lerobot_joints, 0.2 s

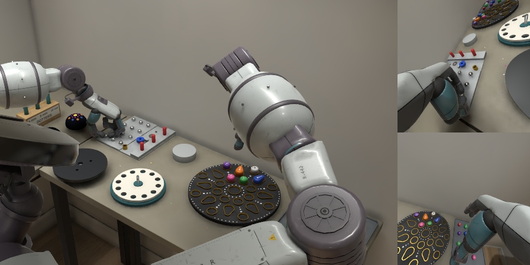R joints 145 28 -88 99 73 -86 72, 790 27 279, 0 0 -100, 100 0 0, 119, tips 21 -14 152, 30 130 154, 6 130 155. L joints -29 88 60 96 104 -55 -28, 638 625 7, -6 3 -100, -88 47 7, 2, tips 24 -42 132, 27 -73 134, 9 -55 80. Torso joints 281. Camera 20 -719 962, 51 67 -54, 80 -60 2
{"right_j1.pos": 145.0, "right_j2.pos": 27.6, "right_j3.pos": -88.2, "right_j4.pos": 99.1, "right_j5.pos": 73.1, "right_j6.pos": -86.1, "right_j7.pos": 71.9, "right_grip.pos": 100, "right_thumb_x.pos": 21.3, "right_thumb_y.pos": -13.6, "right_thumb_z.pos": 151.9, "right_index_x.pos": 29.9, "right_index_y.pos": 129.6, "right_index_z.pos": 153.6, "right_middle_x.pos": 5.7, "right_middle_y.pos": 130.3, "right_middle_z.pos": 154.5, "left_j1.pos": -29.4, "left_j2.pos": 88.0, "left_j3.pos": 60.2, "left_j4.pos": 96.4, "left_j5.pos": 103.7, "left_j6.pos": -55.0, "left_j7.pos": -28.5, "left_grip.pos": 1, "left_thumb_x.pos": 24.2, "left_thumb_y.pos": -42.3, "left_thumb_z.pos": 132.2, "left_index_x.pos": 27.0, "left_index_y.pos": -73.1, "left_index_z.pos": 133.8, "left_middle_x.pos": 8.7, "left_middle_y.pos": -55.4, "left_middle_z.pos": 80.5, "t1.pos": 281.2}

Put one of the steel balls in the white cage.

{"right_j1.pos": 145.0, "right_j2.pos": 27.6, "right_j3.pos": -88.2, "right_j4.pos": 99.1, "right_j5.pos": 73.1, "right_j6.pos": -86.1, "right_j7.pos": 71.9, "right_grip.pos": 100, "right_thumb_x.pos": 21.2, "right_thumb_y.pos": -13.5, "right_thumb_z.pos": 151.9, "right_index_x.pos": 30.0, "right_index_y.pos": 129.5, "right_index_z.pos": 153.6, "right_middle_x.pos": 5.7, "right_middle_y.pos": 130.2, "right_middle_z.pos": 154.5, "left_j1.pos": -29.2, "left_j2.pos": 88.0, "left_j3.pos": 60.3, "left_j4.pos": 96.5, "left_j5.pos": 103.6, "left_j6.pos": -55.4, "left_j7.pos": -28.3, "left_grip.pos": 0, "left_thumb_x.pos": 24.3, "left_thumb_y.pos": -44.8, "left_thumb_z.pos": 132.0, "left_index_x.pos": 26.9, "left_index_y.pos": -72.5, "left_index_z.pos": 133.9, "left_middle_x.pos": 8.6, "left_middle_y.pos": -55.1, "left_middle_z.pos": 80.6, "t1.pos": 281.1}
